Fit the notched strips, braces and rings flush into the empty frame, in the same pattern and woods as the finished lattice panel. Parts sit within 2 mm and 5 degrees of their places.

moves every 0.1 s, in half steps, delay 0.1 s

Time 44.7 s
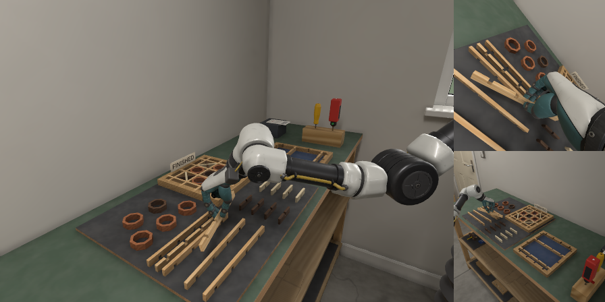C521 R495601400509599505408506538003t514541624i521558626m504561626r490540566l479539560e591566379

R506496506499498498500
hold
R501496498
hold
B499498497
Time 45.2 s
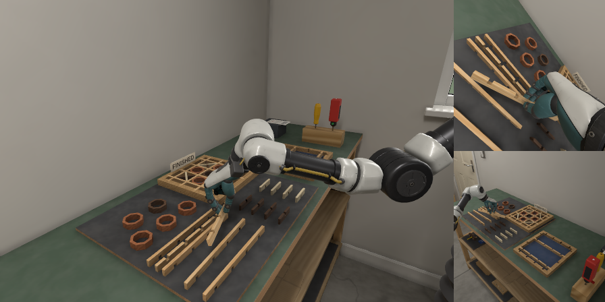C521 R497600403511599504406509534003t514541624i521558626m504561626r490540566l479539560e592566381

B497492490
B493485480
B489477469
B486470460
B484465453
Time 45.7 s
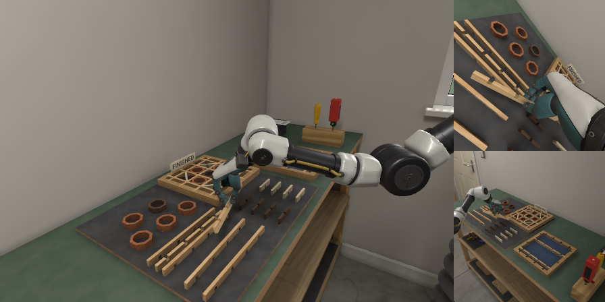C521 R503600417511599504409509540003t514541624i521558626m504561626r490540566l479539560e597566391

B482462448
B482461447
B482460447
B482462449
B483466454
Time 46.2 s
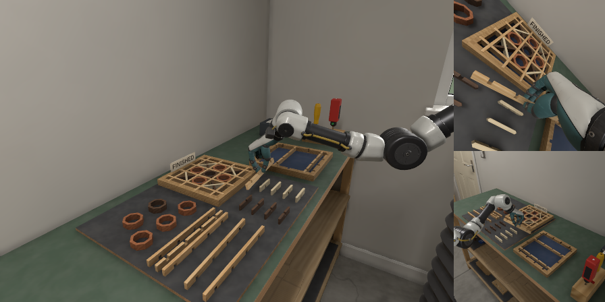C521 R532601467512599501418509557003t514541624i521558626m504561626r490540566l479539560e619566422

B487472461
B490478470
B493485480
B497494491
hold
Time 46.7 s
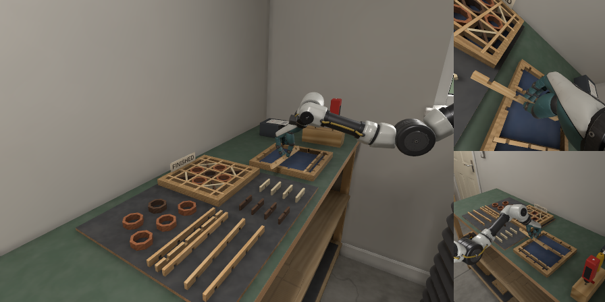C521 R558600497511599499426509567003t514541624i521558626m504561626r490540566l479539560e637566440

hold
hold
hold
hold
hold
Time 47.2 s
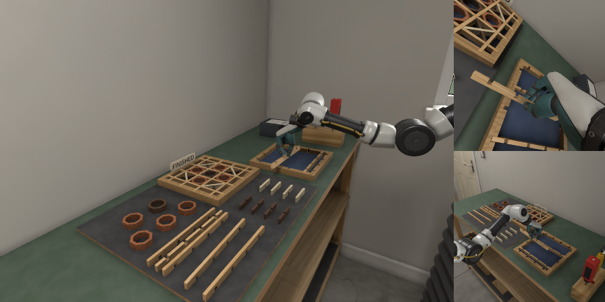C521 R558600497512599500427509567003t514541624i521558626m504561626r490540566l479539560e638566441

hold
hold
R515496508
R532496524502498499500
R550496539502496499500
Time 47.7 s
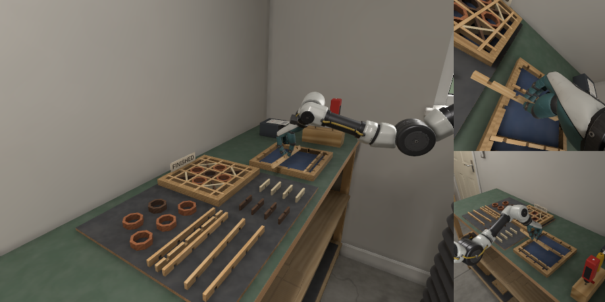C521 R559600498512599500427509567003t514541624i521558626m504561626r490540566l479539560e639567442

R556496548502494501500
R556504546504496499500
R550512539504496499500
R533518526
R519520513
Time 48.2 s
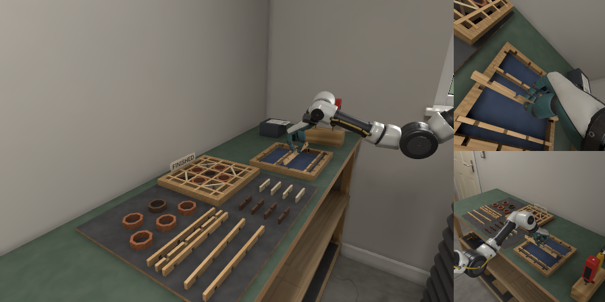C521 R572602510512599503424507565003t514541624i521558626m504561626r490540566l479539560e648572449

R507512502
hold
hold
hold
R504500499
R504504499500498500500
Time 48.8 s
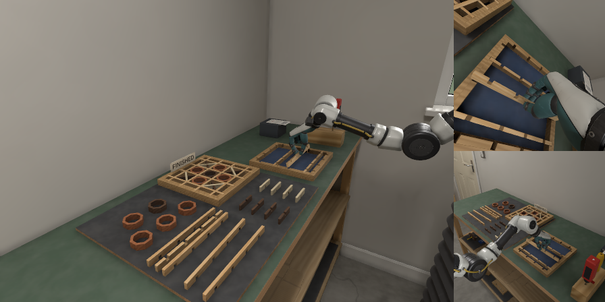C521 R574605512512599503424507564003t514541624i521558626m504561626r490540566l479539560e651573451

R504506499
R502504499
R502500499
R502498501
R502496501
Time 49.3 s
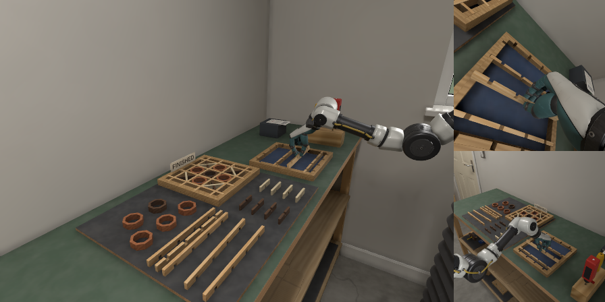C521 R575607512512599503423507564003t514541624i521558626m504561626r490540566l479539560e652574451

R502496501
R500496500
R500498500
R499498498503500503500
R501498496507500508500
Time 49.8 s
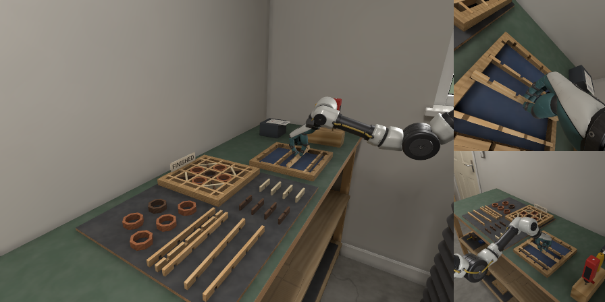C521 R575607513512599503423507564003t514541624i521558626m504561626r490540566l479539560e652573451

R504498493511500515500
R506500492515500521500
R508500491515500523500
R508500491515500521500
R506500494508500514500
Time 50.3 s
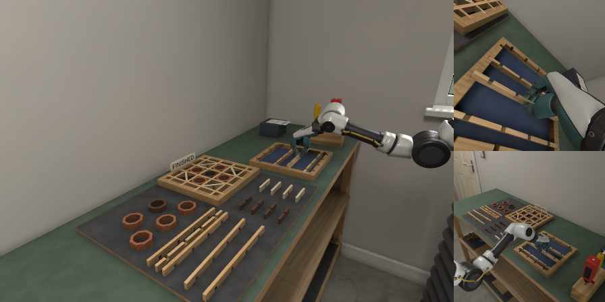C521 R575608512498599512423491564003t514541624i521558626m504561626r490540566l479539560e660580448

hold
R501496498
hold
hold
hold
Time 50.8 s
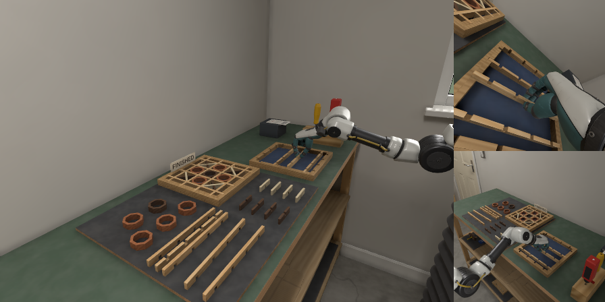C521 R576608512492598516424484563003t514541624i521558626m504561626r490540566l479539560e663582446

hold
hold
hold
R502500499
R504506499501500502500
